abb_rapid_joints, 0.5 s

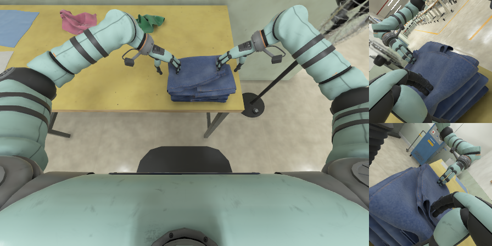R joints 52 56 -36 91 131 -85 -32, 503 -179 913, 0 14 -99, 1 99 14, 63, tips 13 2 105, 18 78 105, 4 77 105. L joints 64 48 -52 94 119 -72 -22, 493 65 907, 0 -10 -99, 0 99 -10, 56, tips 13 -5 104, 17 -73 105, 4 -73 105. Torso joints 230. Base. Head 0 63. Camera 126 0 1326, 32 0 -95, 0 -100 0
T_ROB_R: MoveAbsJ [52.0,55.7,-36.3,91.0,130.5,-85.5,-32.5], vmax, fine, tool0;
T_ROB_R: g_MoveTo 62.6;
T_ROB_R: Set_thumb [12.6,2.0,104.6];
T_ROB_R: Set_index [17.6,77.5,105.0];
T_ROB_R: Set_middle [3.7,76.8,105.4];
T_ROB_L: MoveAbsJ [64.0,47.5,-52.4,94.1,118.9,-71.8,-22.4], vmax, fine, tool0;
T_ROB_L: g_MoveTo 55.9;
T_ROB_L: Set_thumb [12.8,-4.8,104.1];
T_ROB_L: Set_index [17.3,-73.5,104.8];
T_ROB_L: Set_middle [3.7,-73.2,105.2];
Set_torso [230.2];
Set_base [0.0,0.0,0.0];
Set_head [-0.1,63.0];

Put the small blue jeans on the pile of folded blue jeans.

T_ROB_R: MoveAbsJ [52.5,58.3,-35.1,90.7,134.1,-87.8,-32.7], vmax, fine, tool0;
T_ROB_R: g_MoveTo 61.8;
T_ROB_R: Set_thumb [12.7,2.1,104.6];
T_ROB_R: Set_index [17.6,75.5,106.0];
T_ROB_R: Set_middle [3.6,77.2,105.7];
T_ROB_L: MoveAbsJ [64.2,50.8,-51.0,95.5,122.3,-73.7,-22.6], vmax, fine, tool0;
T_ROB_L: g_MoveTo 56.0;
T_ROB_L: Set_thumb [12.8,-5.0,104.0];
T_ROB_L: Set_index [17.5,-74.1,104.8];
T_ROB_L: Set_middle [3.5,-73.6,105.2];
Set_base [0.0,0.1,0.0];
Set_head [-0.1,62.9];
